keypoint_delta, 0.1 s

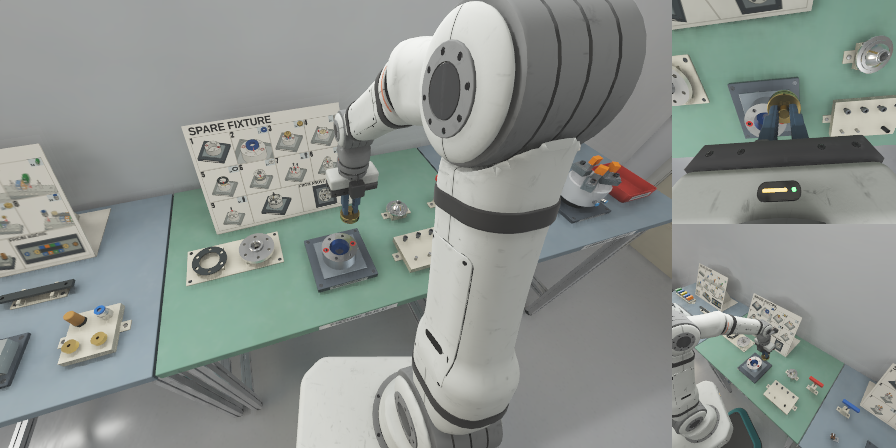R 36 510 488, 0 100 0, 96 0 29, 15. Camera 1489, 0 76 65, 100 0 0

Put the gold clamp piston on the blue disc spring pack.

R482501456507500500493500496
